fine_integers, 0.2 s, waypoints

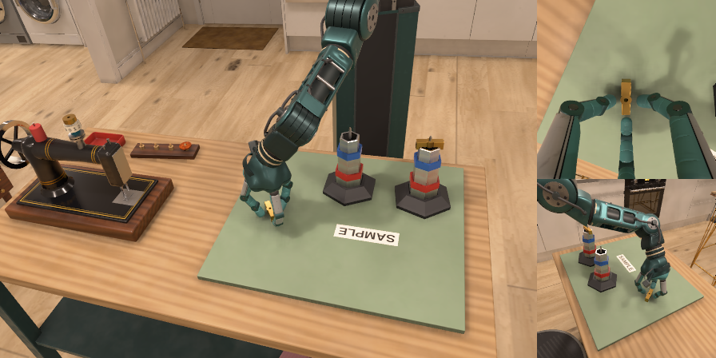R 456 -331 33, 0 0 -100, 24 97 0, 36, tips 0 -26 152, 23 13 152, -23 13 152. Base. Camera 1161 -284 713, -77 -5 -64, 3 99 -11
45572,-33060,3288,3807,31170,13,3582,0,-2639,15249,2261,1306,15221,-2263,1306,15240,0,0,0

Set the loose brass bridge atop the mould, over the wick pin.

45567,-33067,3286,3805,31173,12,2753,0,-2139,15249,1861,1106,15221,-1863,1106,15240,15,0,-4
